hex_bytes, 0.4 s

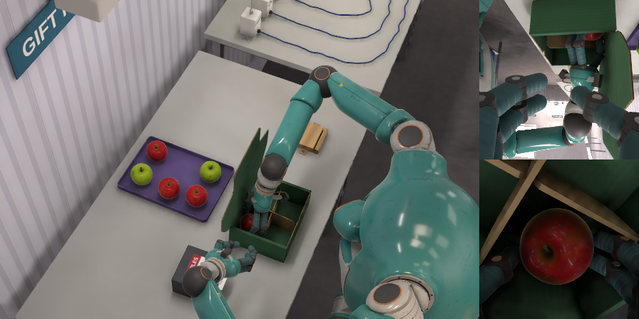R 92 1714 1039, -23 96 -18, 24 -12 -96, 63, tips 0 -44 146, 12 38 147, -12 34 147. L 60 1537 852, 45 57 68, -83 -1 56, 22, tips 0 20 145, 12 -19 147, -12 -19 147. Base. Camera 1763, 3 80 60, 100 -4 0

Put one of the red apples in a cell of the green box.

7E28017938008008007D180080080080080080080080E7FC800800800800800800D1F800800800800800800800800800800800800
